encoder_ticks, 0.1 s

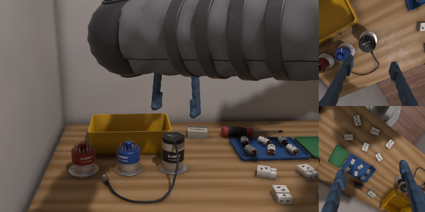R joints 99 37 -77 120 -120 128 -151, 400 -115 298, 0 0 -100, -21 98 0, 124. L joints 82 24 -76 83 -142 125 -56, 588 109 176, -1 0 -100, -93 -36 1, 84. Camera -4 610 431, 75 -58 -31, -61 -80 1
3170,2465,1173,3417,681,3501,326,124,2977,2327,1188,2988,430,3467,1411,84

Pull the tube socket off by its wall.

3169,2465,1173,3417,682,3501,326,124,2945,2285,1179,2927,418,3411,1529,84
